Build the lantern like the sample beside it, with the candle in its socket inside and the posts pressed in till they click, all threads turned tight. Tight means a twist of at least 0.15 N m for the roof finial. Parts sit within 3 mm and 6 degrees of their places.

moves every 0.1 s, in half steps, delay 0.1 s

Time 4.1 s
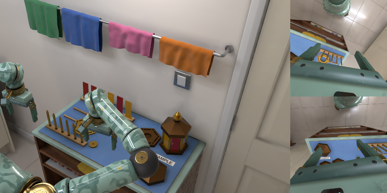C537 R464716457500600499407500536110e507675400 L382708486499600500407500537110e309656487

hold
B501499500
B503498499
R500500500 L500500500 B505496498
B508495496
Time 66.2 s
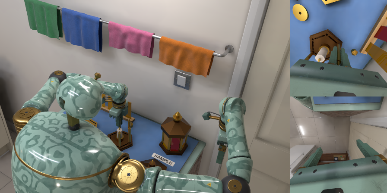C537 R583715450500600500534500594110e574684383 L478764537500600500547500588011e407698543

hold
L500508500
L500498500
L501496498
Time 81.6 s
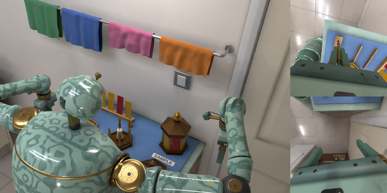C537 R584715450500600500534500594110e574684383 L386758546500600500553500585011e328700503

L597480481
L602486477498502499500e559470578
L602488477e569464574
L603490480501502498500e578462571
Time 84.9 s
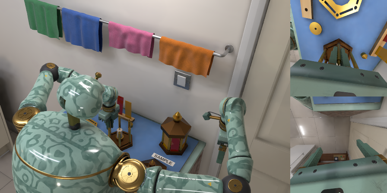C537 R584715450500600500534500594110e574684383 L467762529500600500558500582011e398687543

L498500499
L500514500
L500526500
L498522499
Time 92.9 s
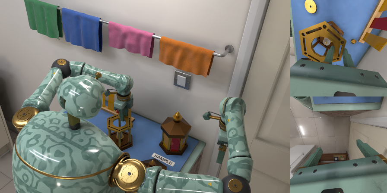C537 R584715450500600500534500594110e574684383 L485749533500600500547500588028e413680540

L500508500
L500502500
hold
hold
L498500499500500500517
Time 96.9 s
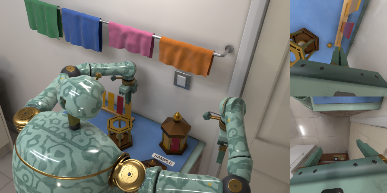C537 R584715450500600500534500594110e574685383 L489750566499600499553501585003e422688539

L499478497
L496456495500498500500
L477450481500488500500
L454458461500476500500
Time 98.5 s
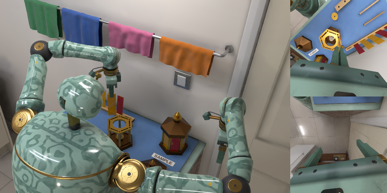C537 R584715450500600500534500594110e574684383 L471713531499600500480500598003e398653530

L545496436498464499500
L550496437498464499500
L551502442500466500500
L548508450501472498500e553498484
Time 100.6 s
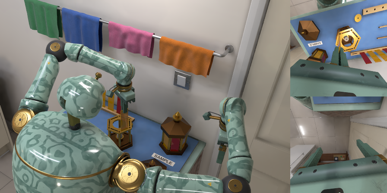C537 R584715450500600500534500594110e574684383 L486720513499600500446500584003e416648524

L500560500
L499582502
L499588502
L498584499
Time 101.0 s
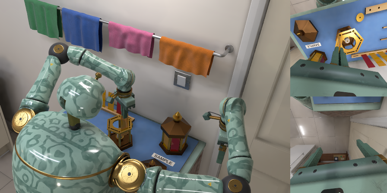C537 R584715450500600500534500594110e574684383 L486730513499600500446500584003e419653527

L498570499501500498500
L498552499
L500534500
L500516500
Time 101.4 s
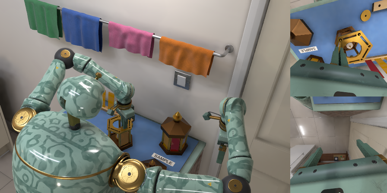C537 R584715450500600500534500594110e574684383 L486746513499600500446500584003e422661531

hold
hold
L498500499500500500513
hold
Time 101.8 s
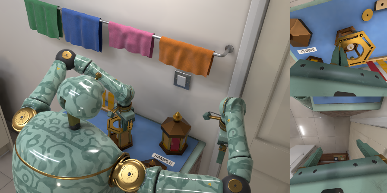C537 R584715450500600500534500594110e574684383 L486748513500600500446500584003e423662531

hold
hold
L500496500
L500484500
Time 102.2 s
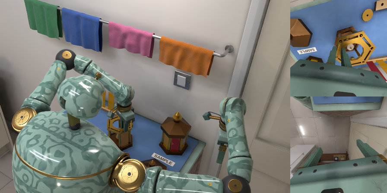C537 R584715450500600500534500594110e574684383 L486748513500600500446500584016e423662531

L498474503500502500504
L494468525500514500500
L491470548500526500505
L489480566500534500500
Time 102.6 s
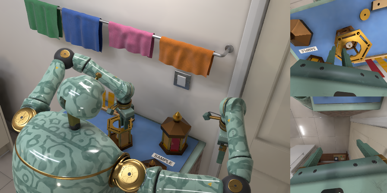C537 R584715450500600500534500594110e574684383 L486744515499600500449500586020e420661531

L487490572500538500504
L486496574500540500500
L485496576500540500505
L485496576502540501500
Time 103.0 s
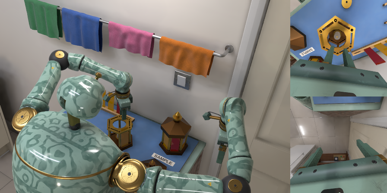C537 R584715450500600500534500594110e574684383 L483741529500600499474501597029e413666536

L486496574503540499505
L488496575501540498500
L487496577500540500505
L486496574502540501500
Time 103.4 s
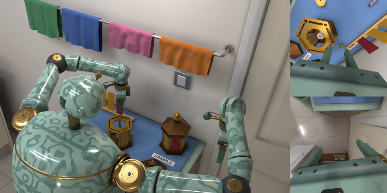C537 R584715450500600500534500594110e574684383 L481740546500600499503501600039e409673539

L486496574502540501504
L486496574501540498500
L486496574501540498504
L487502570502538501500
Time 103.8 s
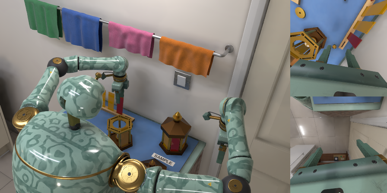C537 R584715450500600500534500594110e574684383 L478739562500600499532501595048e409679541

L490508560502532501500
L495514537503520499500
L499516513
L500514500e500498500
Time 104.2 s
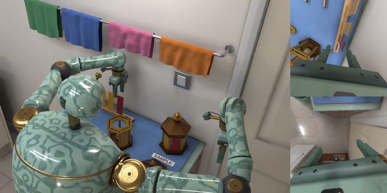C537 R584715451500600500534500594110e574684383 L476741574499600499553501585052e411684541

L501508498e498498499
L501502498
hold
hold
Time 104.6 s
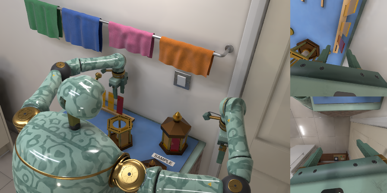C537 R584715450500600500534500594110e574684383 L476743575500600500553500585052e411685542

L499520497
L499538497
L498534499
L500514500
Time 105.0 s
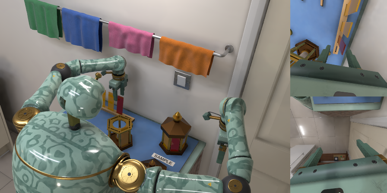C537 R584715450500600500534500594110e574684383 L476748574499600500553500585052e411687542

L500502500
hold
hold
L498498499500500500460
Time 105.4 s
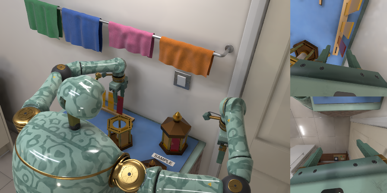C537 R584715450500600500534500594110e574684383 L476750574500600500553500585052e411688542

L498498499500500500460
L498498499500500500460
L500500500500500500487
hold
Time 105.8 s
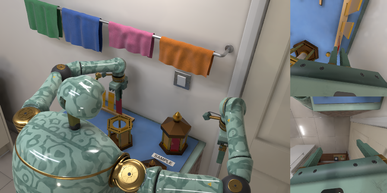C537 R584715450500600500534500594110e574684383 L476749574500600500553500585003e411688542

hold
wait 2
L498478499
L497458493
L484450466500498500500
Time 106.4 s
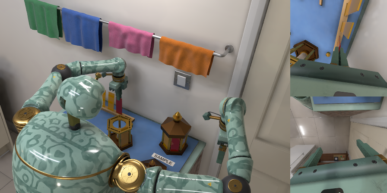C537 R584715451500600500534500594110e574684383 L476748574499600500553500585003e411687542

L467454436
L459452419498496499500e433452498
L460448413497496501500
L472434418497496501500
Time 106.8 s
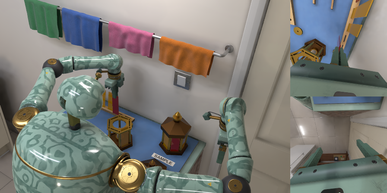C537 R584715450500600500534500594110e574684383 L470738564500600501552499586003e401679542

L482420424
L487412428497498501500
L490416427499496502500
L499434416499496502500
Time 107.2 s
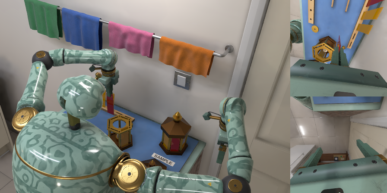C537 R584715450500600500534500594110e574684383 L466722548500600500550500587003e393668538

L509456404
L523476396497496501500
L532490394
L534502401498496499500
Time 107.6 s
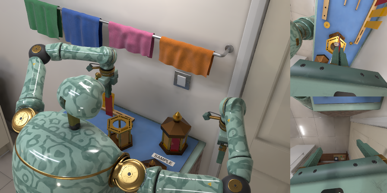C537 R584715450500600500534500594110e574684383 L467712529500600500547500588003e395658534

L532508416500496500500
L521514449
L507518481
L501516498
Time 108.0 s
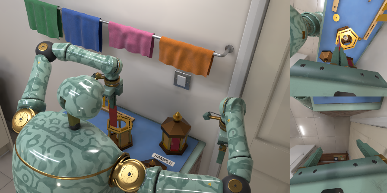C537 R584715450500600500534500594110e574684383 L474714512499600500545500589003e404653530

L499508502
hold
hold
hold
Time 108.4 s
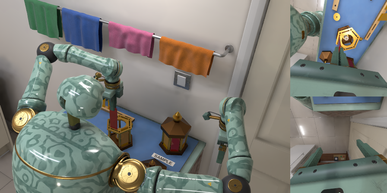C537 R584715450500600500534500594110e574684383 L474716512499600500545501589003e404655531

hold
hold
L499506497
L501512498
L500516500
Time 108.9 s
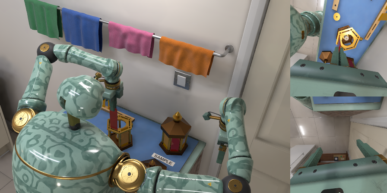C537 R584715450500600500534500594110e574684383 L474717512499600500545501589003e404655531

L498514499
L498508499
hold
hold
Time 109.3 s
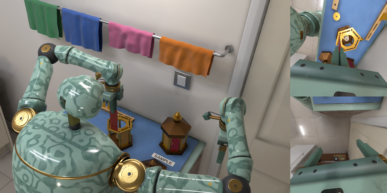C537 R584715450500600500534500594110e574684383 L474719512499600500545500589003e405656532

L500530500
L500560500
L500582500e513542520
L500588500e514542519
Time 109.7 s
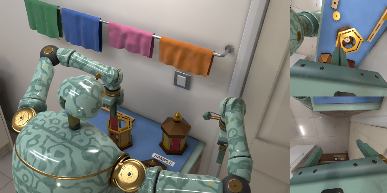C537 R584715450500600500534500594110e574684383 L474728512499600500545501589003e406660534

L500584500
L498570499
L498552499
L500534500
